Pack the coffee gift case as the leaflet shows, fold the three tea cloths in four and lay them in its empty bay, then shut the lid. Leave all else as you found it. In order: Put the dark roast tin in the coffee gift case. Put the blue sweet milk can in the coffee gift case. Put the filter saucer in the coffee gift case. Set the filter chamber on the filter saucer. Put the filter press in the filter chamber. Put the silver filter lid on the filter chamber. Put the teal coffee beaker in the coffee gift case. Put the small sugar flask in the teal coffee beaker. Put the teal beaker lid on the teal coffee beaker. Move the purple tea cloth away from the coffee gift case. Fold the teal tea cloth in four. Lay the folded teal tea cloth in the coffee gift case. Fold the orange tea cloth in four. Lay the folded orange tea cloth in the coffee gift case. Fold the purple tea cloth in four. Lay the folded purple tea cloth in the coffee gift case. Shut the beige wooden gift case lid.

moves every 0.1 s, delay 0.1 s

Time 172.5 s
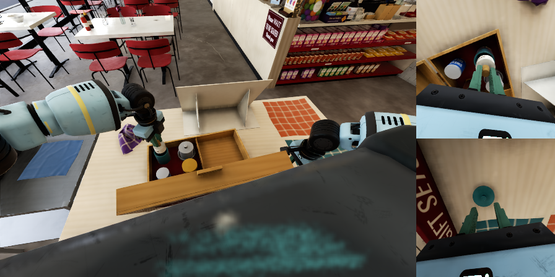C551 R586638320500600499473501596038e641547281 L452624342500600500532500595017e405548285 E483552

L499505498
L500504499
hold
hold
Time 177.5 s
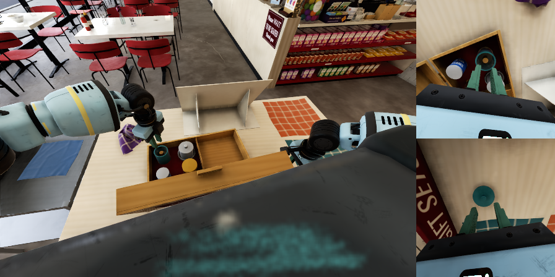C551 R586638320500600499473501596038e641547281 L452622341499600500532500595022e405548284 E483552

hold
R500502500 L497499500500502499518
R499503500 L493497500500505499500
R499505499 L488495501500507500500
R499507499 L484493501500510501500
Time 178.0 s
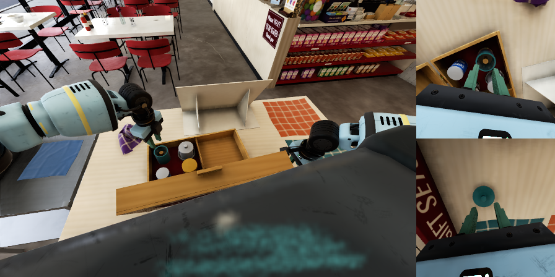C551 R585639320500600499473501596038e640547282 L450622341500600500537500593040e403547283 E483552

R499509499 L479493501500513500500
R498510498501499501500 L476493501500515500500
R498510498 L473495502500516500500
R498510499 L472497502500516500500
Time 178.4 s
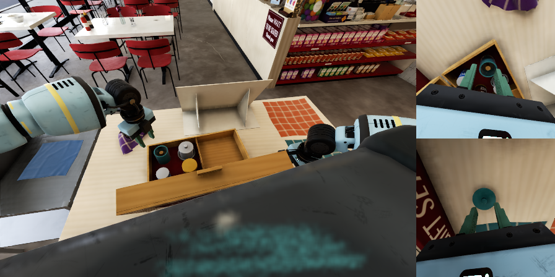C551 R585643319499600500472500596038e640548283 L441619342500600500555500583040e397546280 E483552

R499509499 L471499502500516500500
R499507499e499504501 L472499502499517500500
R499505499 L472499502499517501500
R500504499 L472499502500516501500
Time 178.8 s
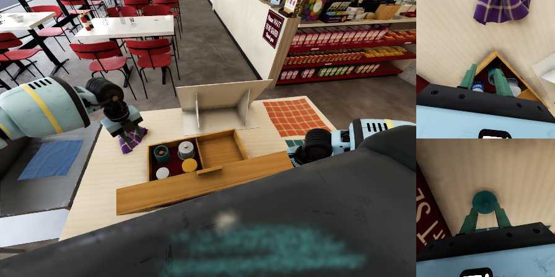C551 R584647319499600500472500596038e639549285 L428618343501600499574500567040e393546276 E483552

L473499502500516500500e491496493
R500501499 L473499502500516500500
L477499502500514500500
R500500500 L481499502500511500500
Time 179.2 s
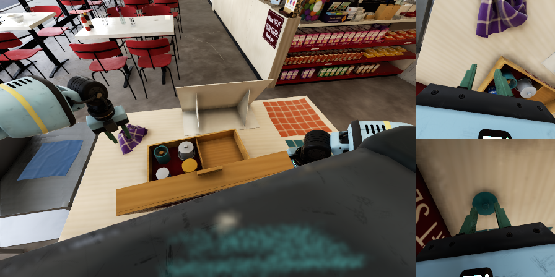C551 R584648318499600500472500596038e639549285 L416617344500600500588500547040e389545273 E483552

L486500501500508500500
L490500501500506500500
hold
hold
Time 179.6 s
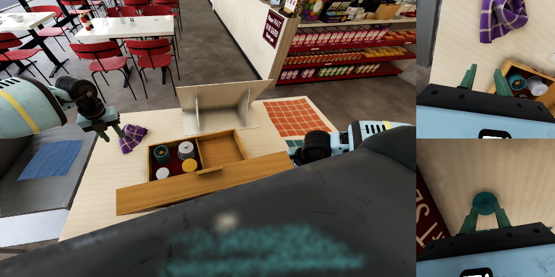C551 R584648319499600500472500596038e639549285 L411617344501600500593499537040e388545273 E483552

hold
R500502500500500500491
R500503500
R500505500
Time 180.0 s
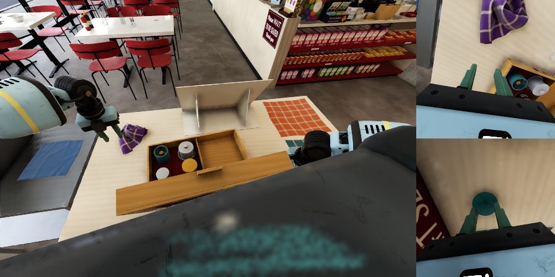C551 R584648319499600500472500596029e639549285 L411617344501600500593499537040e388545273 E483552

R500507500500500499500
R500508500
R499507500
R499505500
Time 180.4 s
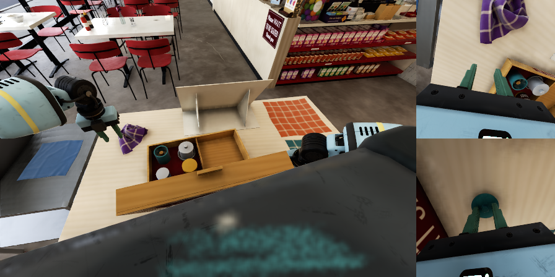C551 R584651318500600500472500596029e637550287 L411617344501600500593500537040e388545273 E483552

R500504500
hold
hold
R500500500500500500472
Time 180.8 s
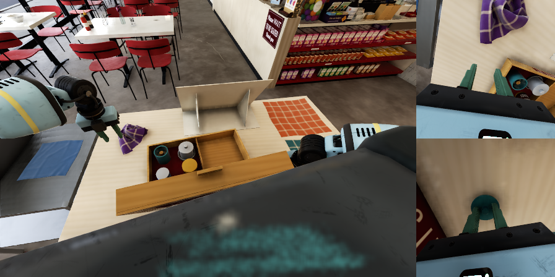C551 R584652318500600500472500596029e637550288 L411617344501600500593500537040e388545273 E483552

hold
hold
hold
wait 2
R500498500
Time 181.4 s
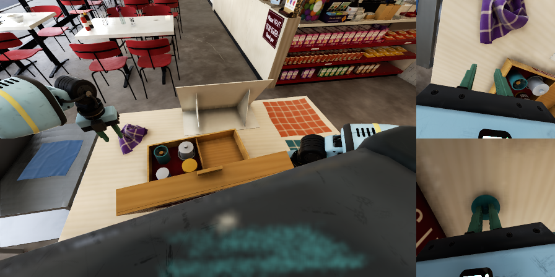C551 R584652318500600500472500596015e637550288 L411617344501600500593500537040e388545273 E483552

R500496501
R500494501
R500492501
R499490501
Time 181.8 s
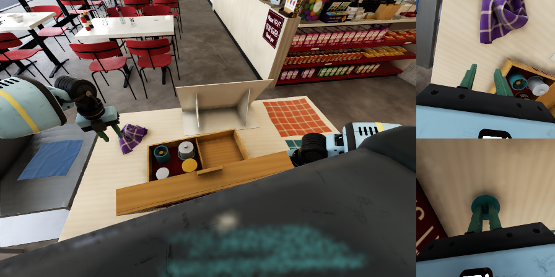C551 R584650319500600500472500596015e638550287 L411617344501600500593500537040e388545273 E483552

R499488502
R499488503
R499489504
R499490504
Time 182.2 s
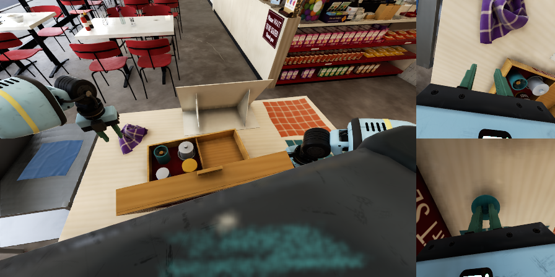C551 R584645320500600500472500596015e639549285 L411617344501600500593499537040e388545273 E483552

R499492504
R500494503
R500496502
hold
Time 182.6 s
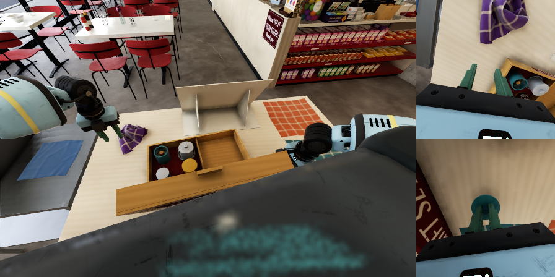C551 R584642322500600500472500596015e639548284 L411617344501600500593500537040e388545273 E483552

R500499500
hold
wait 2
R499498502
R498496505
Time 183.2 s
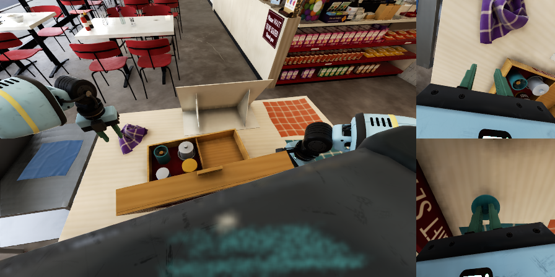C551 R583642322500600500472500596015e639548285 L411617344501600500593500537040e388545273 E483552

R496494509
R495492511
R494490514
R493488517
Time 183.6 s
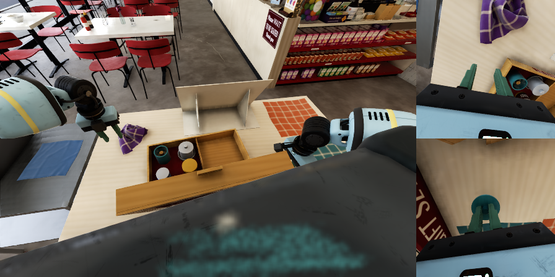C551 R581638326500600500472500596015e638548287 L411617344501600500593500537040e388545273 E483552

R492485520
R490483522
R488482525
R485482526
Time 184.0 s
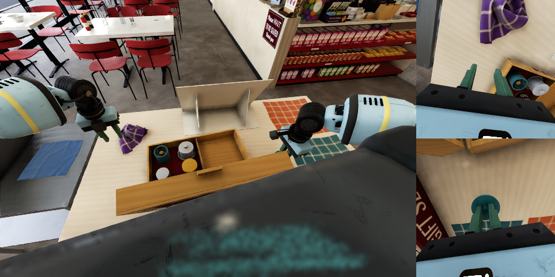C551 R577631336500600500472500596014e634547293 L411617344501600500593500537040e388545273 E483552

R480484524
R475486522e481493525
R471489518
R468491516500500500500
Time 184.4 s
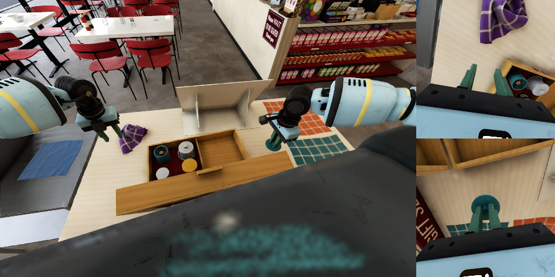C551 R567625346501600500472500596014e626545304 L411617344501600500593500537040e388545273 E483552

R467493514
R466493514
R467493514
R467493514
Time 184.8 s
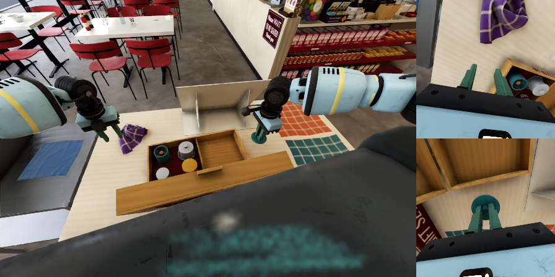C551 R552622352501600500472500596014e615544314 L411617344501600500593500537040e388545273 E483552

R466494512500500501500
R465495510e471496518
R465496506
R464497501500500500500
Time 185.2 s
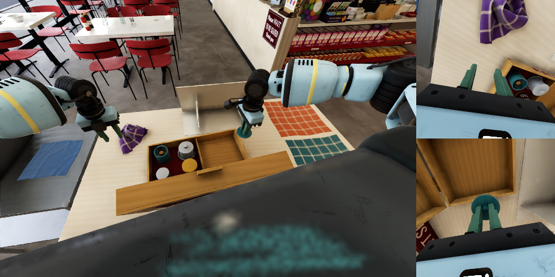C551 R535620357500600500472500596014e602543322 L411617344501600500593500537040e388545273 E483552

R464499496
R464499494
R465499494
R464500494e470499510
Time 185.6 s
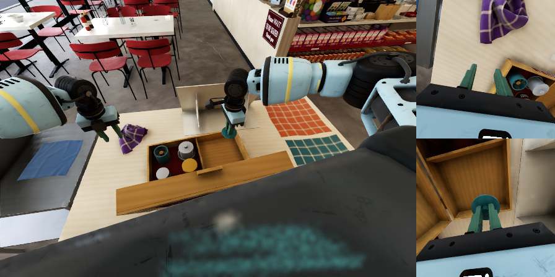C551 R521620355500600500472500596014e590544327 L411617344501600500593500537040e388545273 E483552

R464500493e469498509
R464499493
R464499493
R464500493
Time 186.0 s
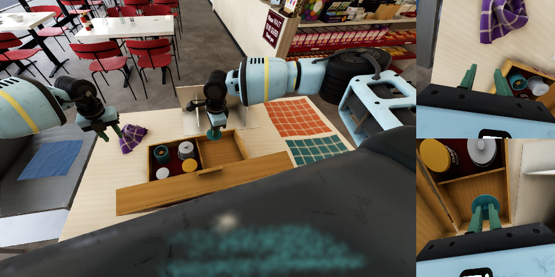C551 R503619351500600500472500596014e576544330 L411617344501600500593500537040e388545273 E483552

R464500493
R464500494
R464500494e466501500
R464501493e466500498
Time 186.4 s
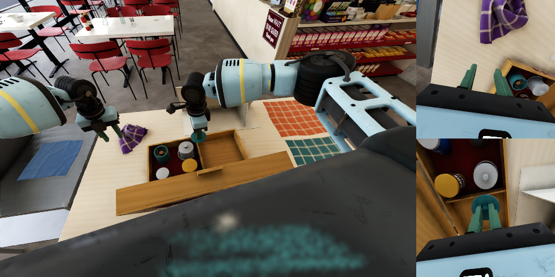C551 R489620349500600500472500596014e562546331 L411617344501600500593500537040e388545273 E483552

R464501493e465502497
R465503493e465505496
R465504494e465506494
R465505494e465507492
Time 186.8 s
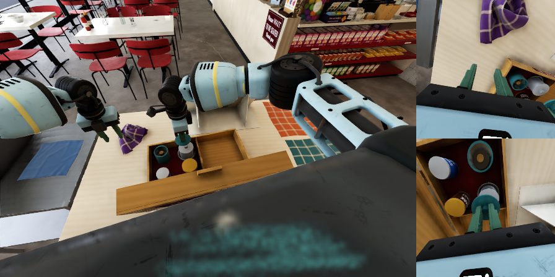C551 R474621346500600500472500596014e546547329 L411617344501600500593500537040e388546273 E483552

R467506494e467507491
R470506494e469507490
R474504496500500500500e473506490
R478503496e476505490 L500499500
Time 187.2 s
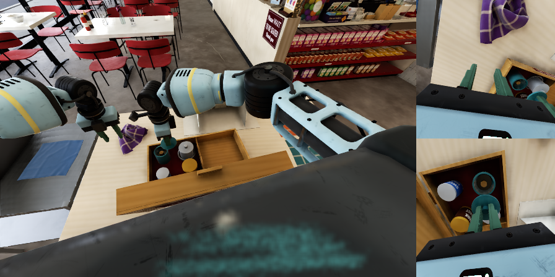C551 R460623344500600500472500596014e533550325 L411617344501600500593500537040e388545273 E483552

R482504496e480505491
R484502498e484503492
R488502498
R492502498
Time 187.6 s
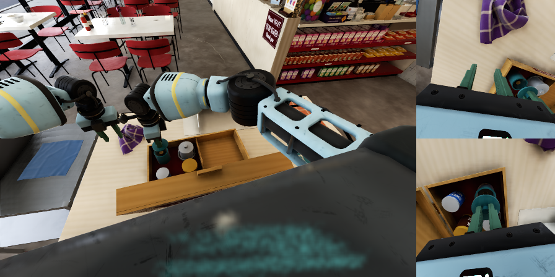C551 R453624343500600500472500596014e525552321 L411617344501600500593500537040e388546273 E483552

hold
R499500500
hold
hold
R500502500
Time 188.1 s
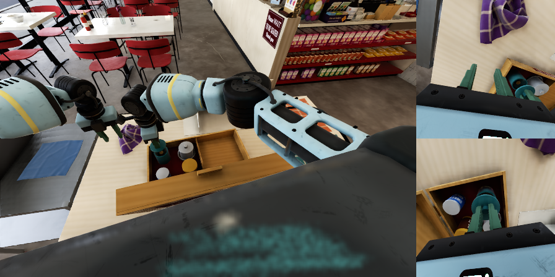C551 R452625342500600500472500596014e524552321 L411617344501600500593499537040e388545273 E483552

R500504501
R500506501
R500507500
R500510500
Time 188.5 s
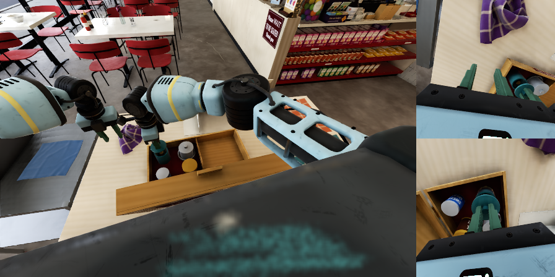C551 R452627343500600500472500596014e524554320 L411617344501600500593500537040e388545273 E483552

R500511501
R500510500
R500508500
R500507500
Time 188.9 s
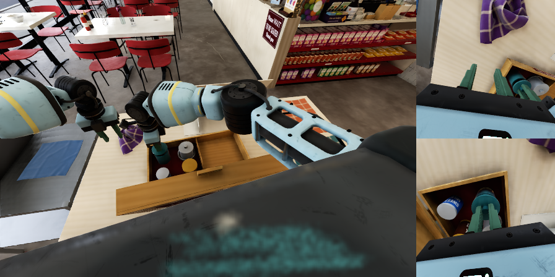C551 R452631343500600500472500596014e523557319 L411617344501600500593500537040e388545273 E483552

R500505500
hold
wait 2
R500501500
R500503501
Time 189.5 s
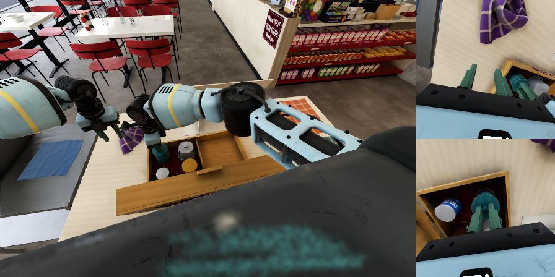C551 R452633343500600500472500596014e523557319 L411617344501600500593500537040e388545273 E483552

R499504500
R499504500
R500504500
R500504500
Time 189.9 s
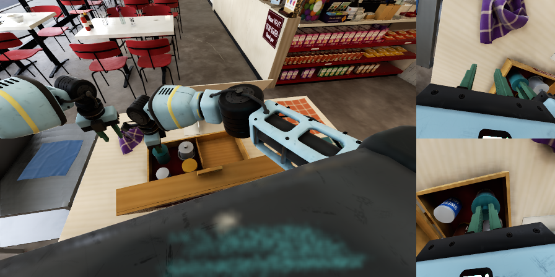C551 R452634343500600500472500596014e522559318 L411617344501600500593500537040e388545273 E483552

R500503501
R500504500
hold
R500504501499500500500
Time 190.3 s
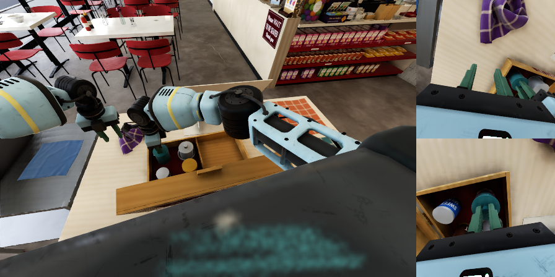C551 R452635343500600501472499596015e522559319 L411617344501600500593500537040e388546273 E483552

hold
hold
hold
R500506500
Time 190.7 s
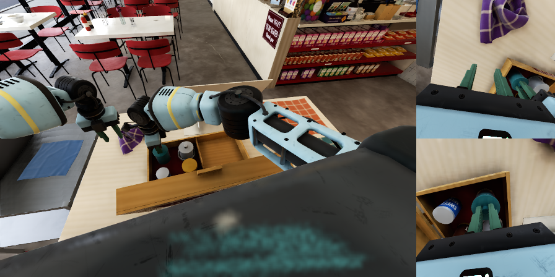C551 R452635343500600500472500596015e521559318 L411617344501600500593500537040e388546273 E483552

R500508500
R500509501
R500511501
R500512501
R500514501
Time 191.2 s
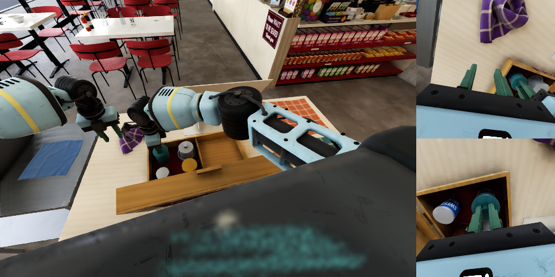C551 R451635343500600500472500596015e521559318 L411617344501600500593500537040e388546273 E483552

hold
hold
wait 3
R500510500
R500507500
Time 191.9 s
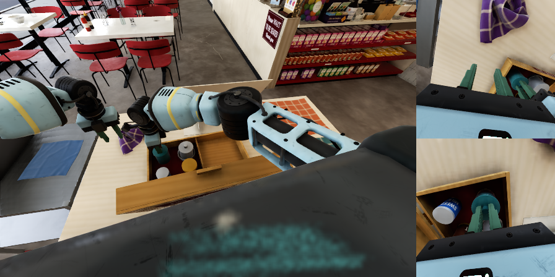C551 R451635343500600500472500596015e521559319 L411617344501600500593500537040e388546273 E483552

R500504501
R500502500500500500516 L499499501
R500501500
hold
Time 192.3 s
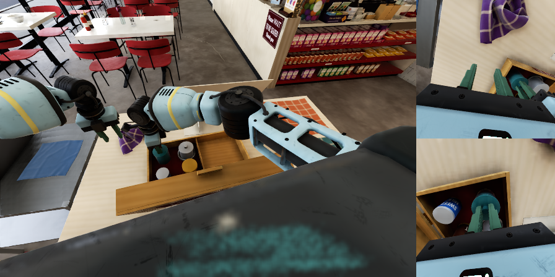C551 R452635343500600500472500596023e522559318 L411617344501600500593500537040e388545272 E483552

hold
R501500500
R501497500
R500493500
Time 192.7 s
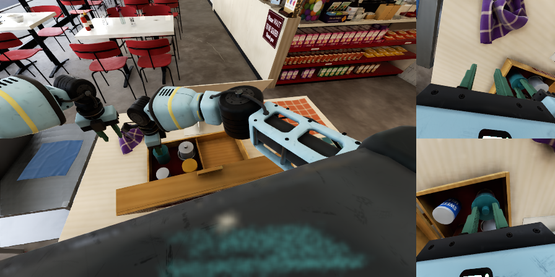C551 R452634343500600500472500596031e522559319 L411617344501600500593499537040e388545272 E483552

R500488500e501490502
R500484500e502487503
R502479500
R505477500499500500500
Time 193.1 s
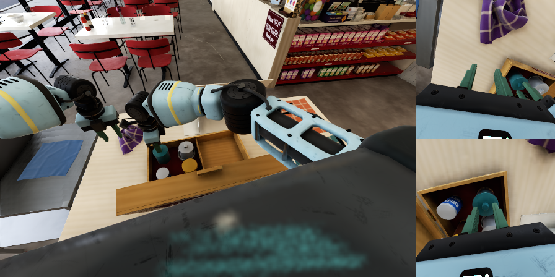C551 R452628343500600500472500596031e524554320 L411617344501600500593499537040e388545273 E483552

R515477503
R525480504
R533483505
R538485506e540485515
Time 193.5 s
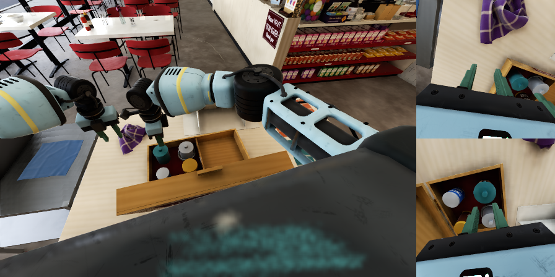C551 R462618345500600500472500596031e536548326 L411617344501600500593499537040e388545273 E483552

R541489506e541486512
R542493506
R542496506
R542498505
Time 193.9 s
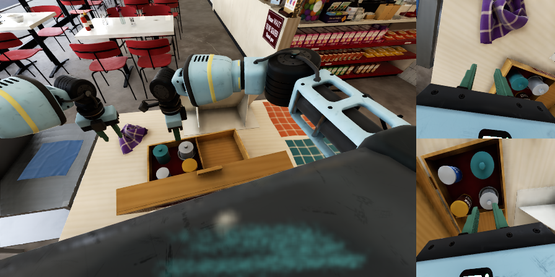C551 R478614347500600500472500596031e554544331 L411617345501600500593499537040e388545273 E483552

R542498505500500500500
R542498505e539494500
R540499505e536493499
R536499504
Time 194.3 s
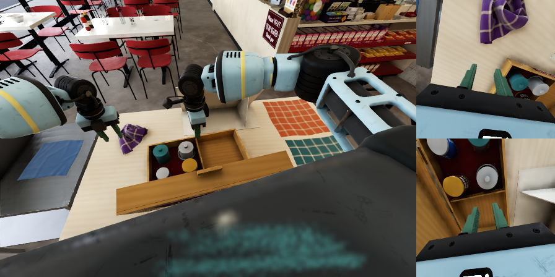C551 R498613350499600500472500596031e572541331 L411617344501600500593499537040e388545273 E483552

R531499504
R527497504
R523499503
R519500502
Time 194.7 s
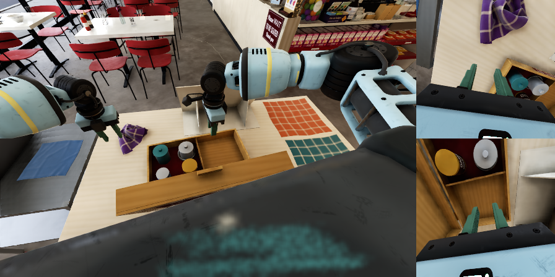C551 R510612351499600500472500596031e583541329 L411617344501600500593499537040e388545272 E483552

R514500501
R510500501
R505500501
hold
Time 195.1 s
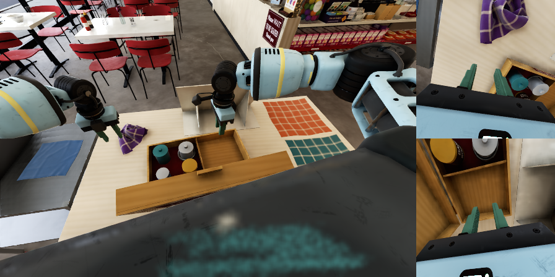C551 R515612351500600499472500596031e587541328 L411617344501600500593499537040e388545272 E483552

hold
L499503501500500500492
L498506501
L497509502500499500500
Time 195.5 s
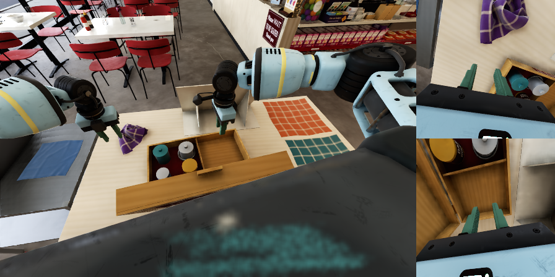C551 R515612351500600499472500596031e587541328 L410618344501600500593499537032e388546273 E483552

L496511503500498501500
L496515504500497501500
L495518505500497500500
L494521505500496500500
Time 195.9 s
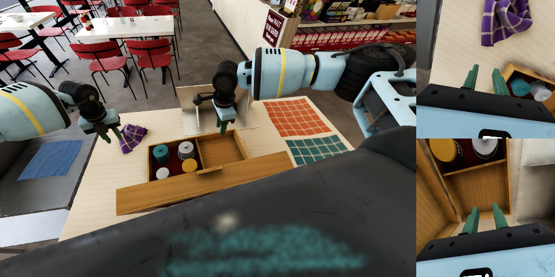C551 R515612351500600499472501596031e587541328 L409623346500600500592500540032e390550274 E483552

L493523506500496500500
L492525506500496500500
L492525507500495500500
L493525507501495500500
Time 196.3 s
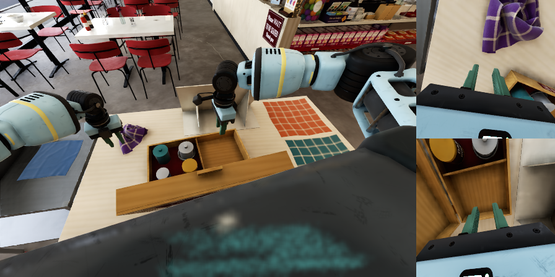C551 R515612351500600499472501596031e587541328 L405634348500600499589500546032e395556277 E483552

L493524506501496501500
L494522505500497501500
L495519505500497500500
L497516505500497500500
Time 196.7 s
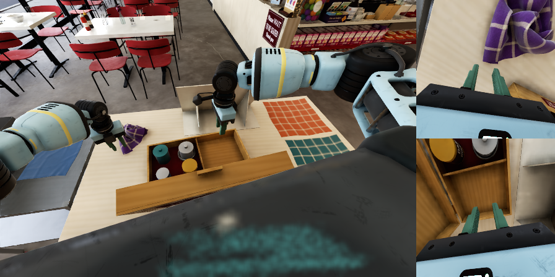C551 R515612351500600499472501596031e587541328 L403644351500600499586500551032e401563279 E483552

L497513504500497500500
L498510503
L498507502
hold
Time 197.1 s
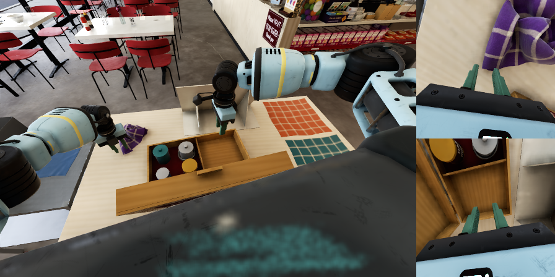C551 R515612351500600499472501596031e587541328 L402649352500600499584500554032e406566281 E483552

hold
hold
L499504500
L499508500
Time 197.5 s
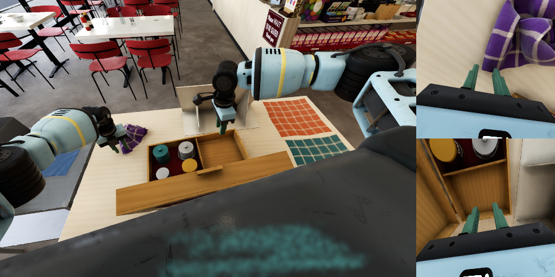C551 R515612351500600499472501596031e587541328 L401650353500600500584500554032e407567281 E483552

L500509501
L500508501
L500507500
L500505500
